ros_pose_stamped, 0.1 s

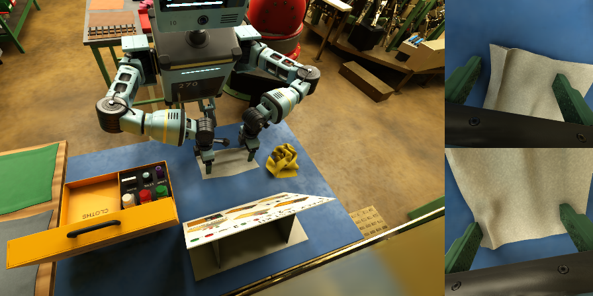R 481 -69 14, 0 0 -100, 100 1 0, 93. L 475 128 14, 0 1 -100, 100 1 0, 86. Base. Camera 991 -206 812, -56 23 -80, 31 95 6
right_pose: {position: {x: 0.4814, y: -0.0691, z: 0.0137}, orientation: {x: -0.703, y: -0.711, z: -0.002, w: 0.000}}
right_gripper: {position: 0.0932}
left_pose: {position: {x: 0.4747, y: 0.1277, z: 0.0136}, orientation: {x: -0.703, y: -0.712, z: -0.002, w: 0.002}}
left_gripper: {position: 0.0861}
base: {forward: 0.0000, left: 0.0000, turn_left: 0.000}

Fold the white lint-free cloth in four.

right_pose: {position: {x: 0.4853, y: -0.0687, z: 0.0107}, orientation: {x: -0.702, y: -0.712, z: -0.001, w: 0.000}}
right_gripper: {position: 0.1011}
left_pose: {position: {x: 0.4777, y: 0.1281, z: 0.0106}, orientation: {x: -0.702, y: -0.712, z: 0.000, w: 0.004}}
left_gripper: {position: 0.0921}
